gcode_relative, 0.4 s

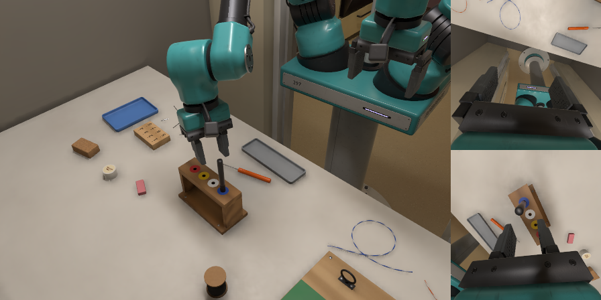R 729 2 168, 10 24 -97, 92 -40 0, 41. L 518 240 326, 0 0 -100, 0 -100 0, 94. Camera 1120 442 690, -52 -54 -66, -67 74 -7

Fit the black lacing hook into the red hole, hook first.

T1 G91 G1 X11.8 Y-7.3 Z-6.6 A-0.4 B-0.3 C15.7 S41.0
